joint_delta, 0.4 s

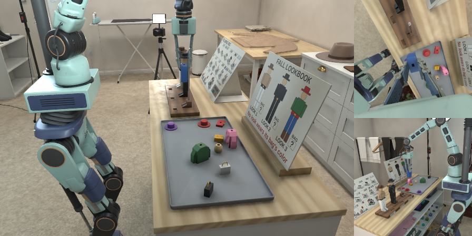R joints 25 23 43 107 -18 57 -55, 472 85 275, 0 0 -100, 99 -15 0, 27. Torso joints 418. Base. Camera 319 -1039 586, 9 89 -45, 99 -11 -2

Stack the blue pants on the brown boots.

R401531522336492643512491 B500500500
